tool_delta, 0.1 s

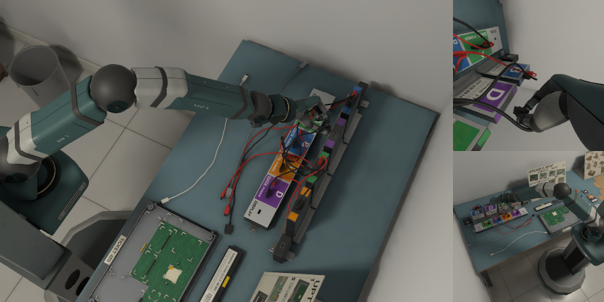R 178 1225 671, 64 66 -41, 54 0 84, 0, tips 16 37 124, 17 55 126, 7 45 63. Base. Camera 1431, -7 89 45, 100 7 0

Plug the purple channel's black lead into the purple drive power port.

R487503535502498502500t501521491i504479490m500500499 B500500500
